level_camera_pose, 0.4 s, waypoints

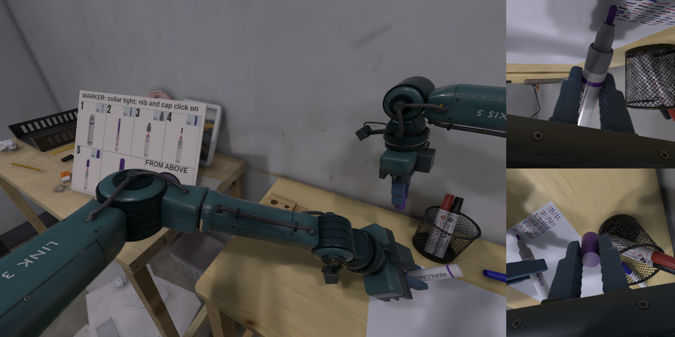R 315 304 350, 24 96 -10, 71 -11 70, 18. L 300 386 219, 85 53 0, 15 -24 96, 18. Base. Camera 440, 0 55 83, 100 0 0
R579576337524596490571489570018 L575596305585553500515476596018 B500500500

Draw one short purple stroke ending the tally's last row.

R579576337524596490571489570012 L575597304585553500515476596000
